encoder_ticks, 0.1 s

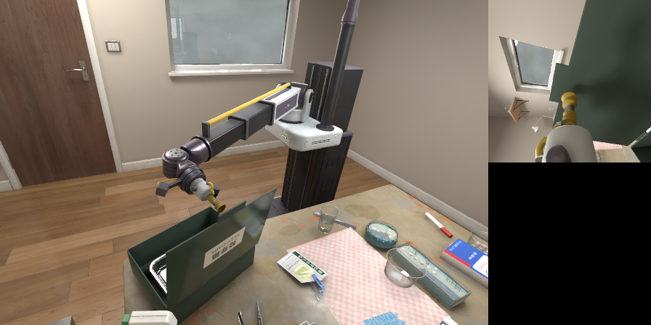R joints -34 88 175 176 80 -76 -28, 675 641 1050, -34 92 -18, 50 2 -86, 40. Torso joints 615. Camera 827 1052 1420, -38 -78 -49, -91 41 5
1663,3047,175,176,2959,1182,1726,40,615

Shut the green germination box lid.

1650,3045,177,178,2960,1195,1726,40,615
